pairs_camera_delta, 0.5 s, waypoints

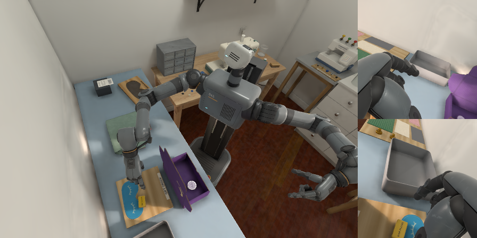R -173 271 838, 10 61 78, 8 78 -62, 55, tips 17 -3 124, 28 95 125, 6 44 75, -13 40 66. L 462 262 726, -75 6 66, 45 -68 57, 71, tips 17 13 122, 29 -105 124, 6 -44 75, -13 -40 67. Base. Camera 1046, 6 -62 -78

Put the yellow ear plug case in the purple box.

R: position x=-54 y=+68 z=+40 rotation rx=+1.2 ry=-0.1 rz=-1.6 grip=-1 thumb thumb_x=+0 thumb_y=+0 thumb_z=+0 index index_x=+0 index_y=+0 index_z=+0 middle middle_x=+0 middle_y=+0 middle_z=+0 ring ring_x=+0 ring_y=+0 ring_z=+0 | L: position x=+0 y=+0 z=+0 grip=-1 thumb thumb_x=+0 thumb_y=+0 thumb_z=+0 index index_x=+0 index_y=+0 index_z=+0 middle middle_x=+0 middle_y=+0 middle_z=+0 ring ring_x=+0 ring_y=+0 ring_z=+0
